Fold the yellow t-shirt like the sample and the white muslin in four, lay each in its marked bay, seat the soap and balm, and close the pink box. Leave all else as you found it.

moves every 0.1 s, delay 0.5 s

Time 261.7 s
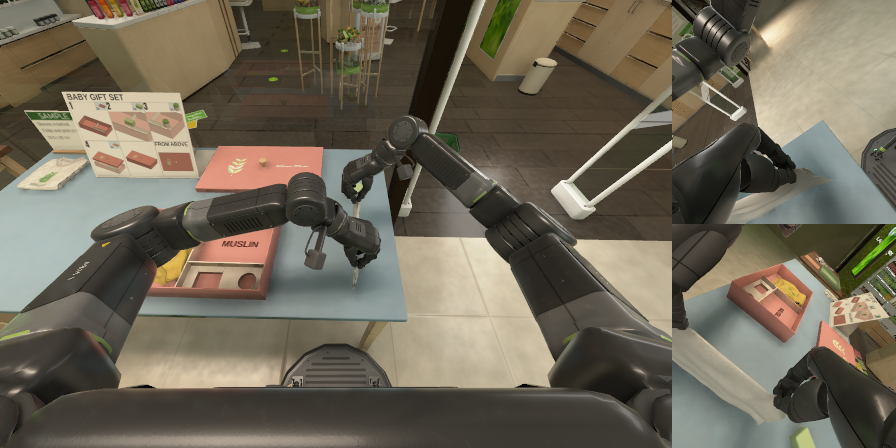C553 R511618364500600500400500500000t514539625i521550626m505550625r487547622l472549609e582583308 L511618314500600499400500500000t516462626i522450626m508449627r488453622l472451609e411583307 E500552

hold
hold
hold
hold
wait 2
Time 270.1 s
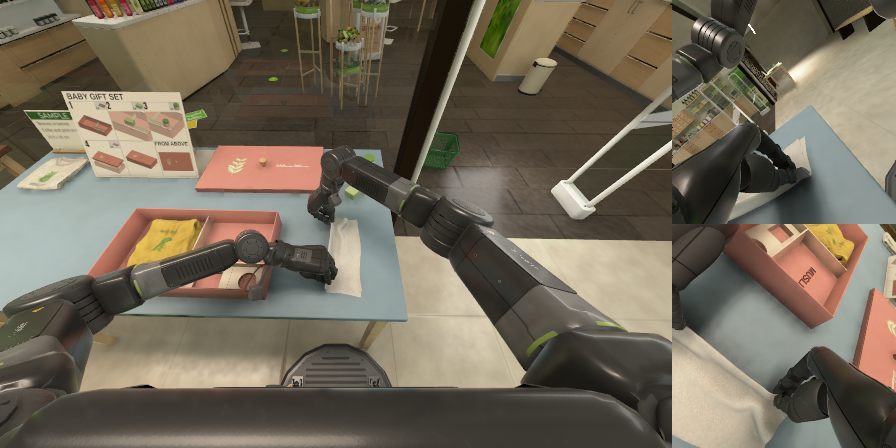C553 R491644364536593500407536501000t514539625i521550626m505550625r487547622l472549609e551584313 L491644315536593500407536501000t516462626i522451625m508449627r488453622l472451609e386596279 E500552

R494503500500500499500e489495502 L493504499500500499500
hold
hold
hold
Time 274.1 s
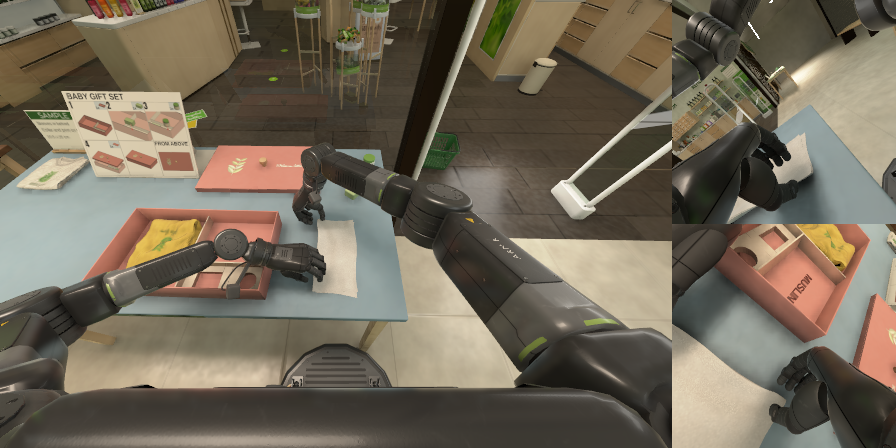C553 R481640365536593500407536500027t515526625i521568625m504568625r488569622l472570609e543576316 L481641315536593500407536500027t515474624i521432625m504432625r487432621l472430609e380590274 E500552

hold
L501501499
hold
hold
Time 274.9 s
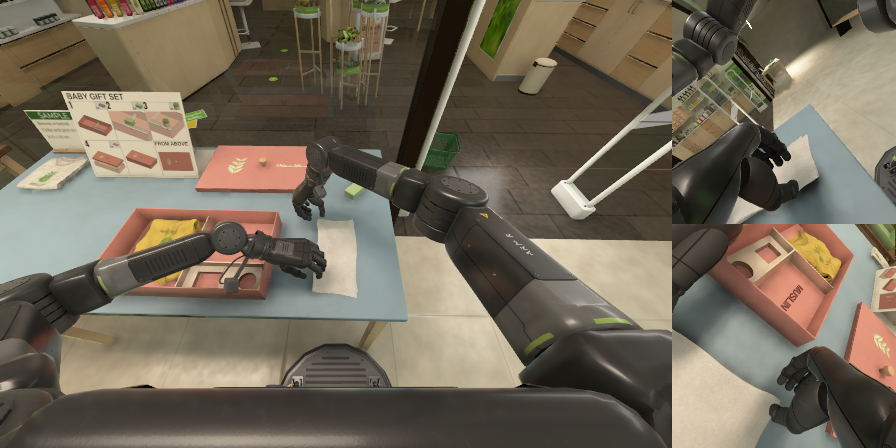C553 R481637364531595500405531500027t515526625i521568625m504568625r488569622l472570609e546574317 L481637315531595499405531500027t515474624i521432625m504432625r487432621l472430609e379588276 E500552

R503499500500501501500t500498500i500502500m500502500r500502500l500502500 L502500500500498500500t500503500i500497500m500497500r500497500l500497500
R506497501t500492500i500508500m500508500r500507500l500508500 L503499501499497501500t500506500i500494500m500494500r500494500l500494500
R510496502500502502500t500487500i500513500m500513500r500510500l500513500 L504498502499496502500r500494500
R510495503501502502500t500487500i500512500m500512500r500511500l501510500 L504498503499496502500
R511495503501503503500r500508499 L505498503499495502500
R511495503501503503500l500503500 L505498503499494502500
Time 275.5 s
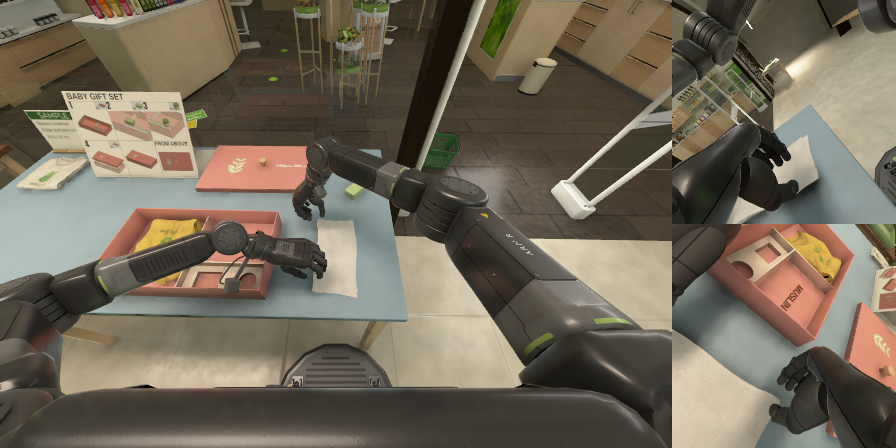C553 R481637364531595500405531500027t515526625i521568625m504568625r488569622l472570609e547574317 L481636315531595499405531500027t515474624i521432625m504432625r487432621l472429609e380588276 E500552

R512495503500503503500 L506498503498493502500
R512495503500503503500 L505498504498493502500
R513494503501503503500 L505498504498493502500
R514494503501504503500 L505498505499492502500
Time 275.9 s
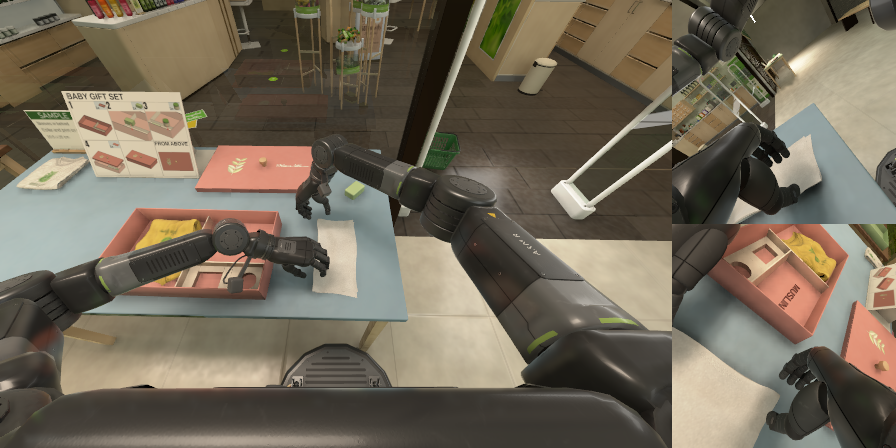C553 R484635365529596500404529503051t515514625i521580625m504580625r488579622l472582609e550574317 L482636316529596500405529495038t515480624i521426625m504426625r487426621l472424609e380587277 E500552

R515494504501504503500 L506499504498491503500
R515494504501504503500 L507499505498491503500
R515493504501504503500 L507499506498490503500
R515493505501505503500 L506499506498489502500
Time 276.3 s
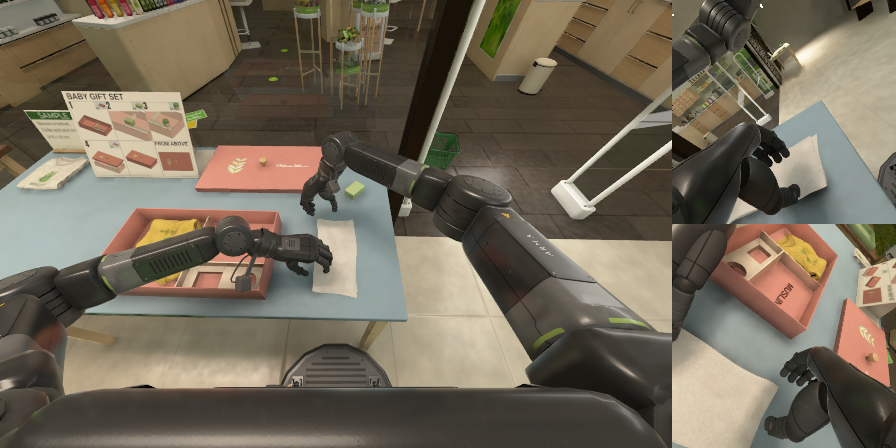C553 R488633367525597499403525507057t515510625i521582625m504583625r488583621l472585609e556574317 L484635317527596500405527486039t515480624i521426625m504426625r487425621l472424609e381587279 E500552

R516493505501506503500 L506500506498489503500
R516493505501506503500 L507500506498488503500
R518493506501506504500e519496497 L508501508498487504500
R518492506501506504500 L508502508497485504500
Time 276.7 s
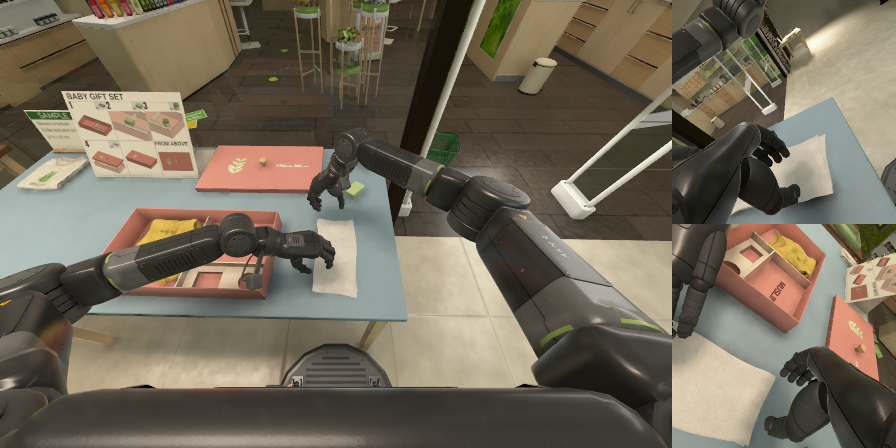C553 R494630369520598500403520513057t515510625i521583625m504583625r488583621l472585609e565574316 L486634320523597500406522473039t515480624i521426625m504426625r487425621l472424609e383588281 E500552

R520492506502507504500 L508502509497484504500
R519492506502508504500 L509502509497482504500
R521493506502508504500 L509502510498481504500e519512509
R520492507502508504500 L509502511498481504500
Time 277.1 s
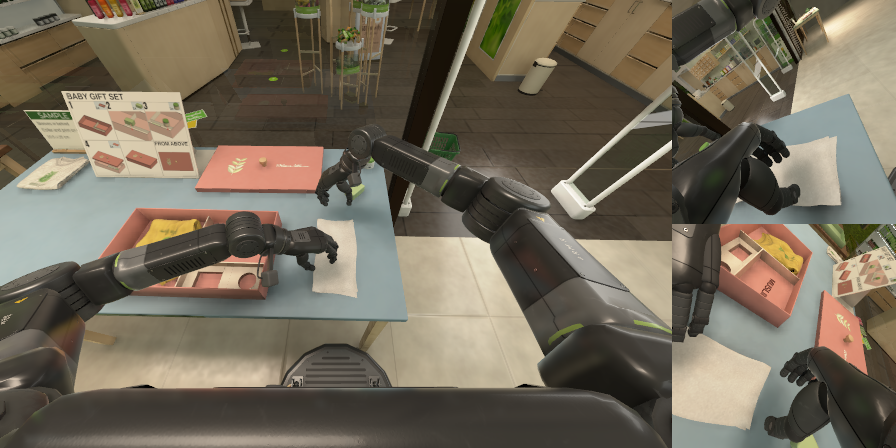C553 R500627371516599500403516521057t515510625i521583625m504583625r488583621l472585609e572574315 L488633322520598500411518458039t515480624i521426625m504426625r487425621l472424609e386591283 E500552

R520492507503508504500 L509502511499481504500
R519492507503508504500 L509503511499480504500
R519493506502508504500 L508504511499480504500
R519493506502508504500 L508504511498481504500
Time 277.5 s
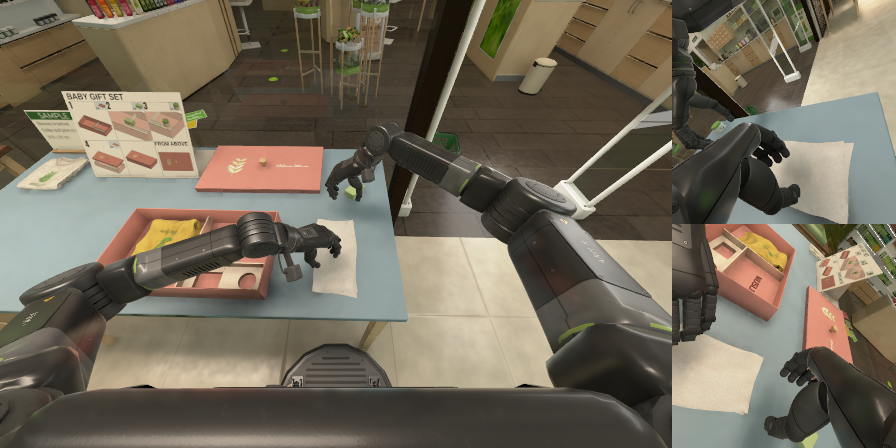C553 R506624373511599501405511529057t515510625i521583625m504583625r488583621l472585609e578573313 L491634326515599499420512441039t515480624i521426625m504426625r487425621l472424609e391595285 E500552

R518493506502508504500 L507503510499482504500
R517494506503508503500 L507504509499482504500
R515494506503508502500 L506504508500483503500
R513494505502508502500 L505505508500484503500
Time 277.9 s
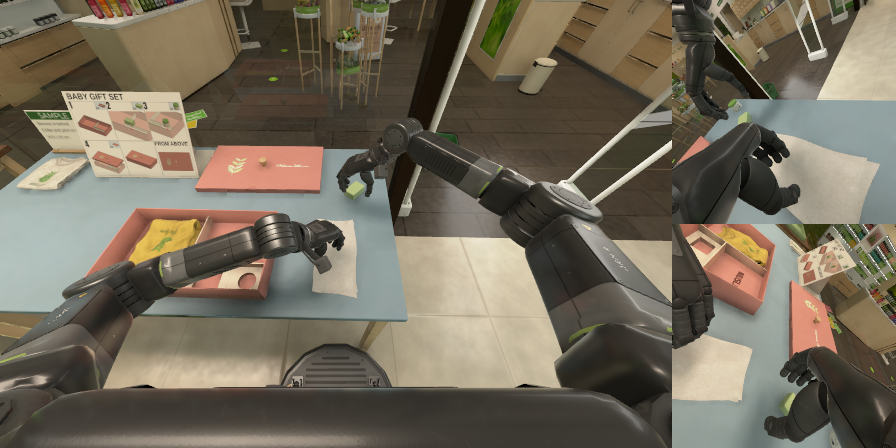C553 R514621376506600503408504540057t515510625i521583625m504583625r488583621l472585609e585573310 L494635330510600500438506422039t515480624i521426625m504426625r487425621l472424609e399600288 E500552

R513494504502507501500 L504505507500486502500
R511495504502506501500 L503506506500487502500
R511496504502506501500 L503506505500488501500
R509496504503506501500 L502508505500488502500e514503503
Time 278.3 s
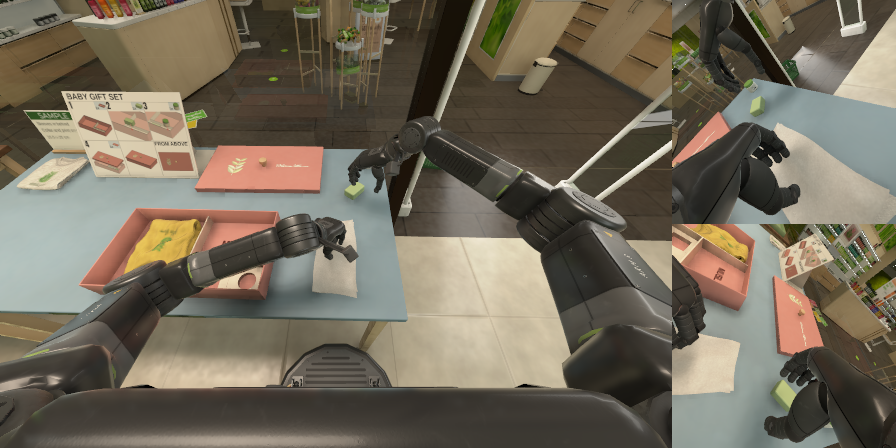C553 R521617379501600506414498551057t515510625i521583625m504583625r488583621l472585609e593573307 L497636335504600500463501407039t515480624i521426625m504426625r487425621l472424609e412606292 E500552

R509496503503506500500e508495496 L502509505500489501500
R507496503503505500500e507494497 L501510504501490501500
R506497502502504500500 L501510502501492501500
R504499501502504501500 L501510502500495501500
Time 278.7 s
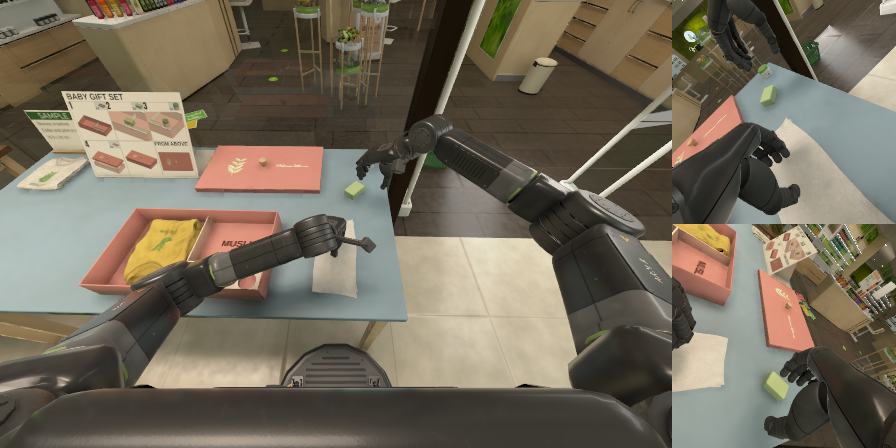C553 R526615381500600509418495558057t515510625i521583625m504583625r488583621l472585609e595573305 L498637338502600500479501402039t515480624i521426625m504426625r487425621l472424609e417608292 E500552

R503499500501504501500 L500509501500497500500
R502500500500503500500 L499509500
R500500499500503500500 L499509499
R500501499 L499508500
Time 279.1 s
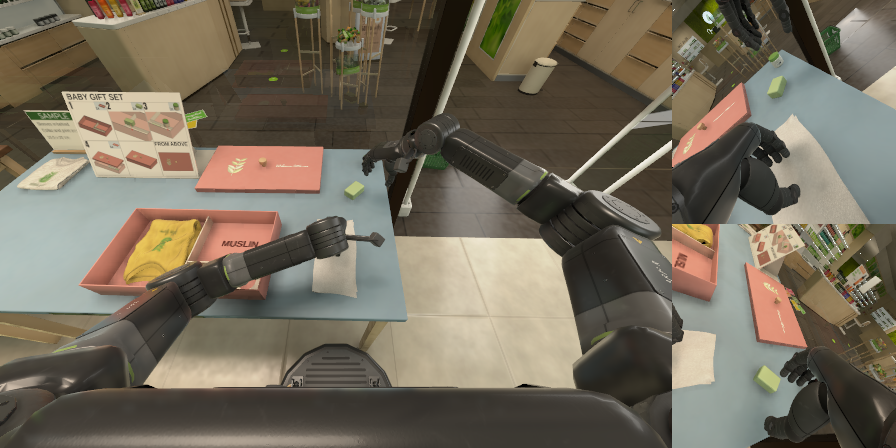C553 R529613383500599512423492564057t515510625i521583625m504583625r488583621l472585609e598571304 L499641340501600500494500400039t515480624i521426625m504426625r487425621l472424609e423609293 E500552

R500501499500502500500 L500508500
R501501500500502500500 L500507500
L500507499
R500501499500501500500 L500506499
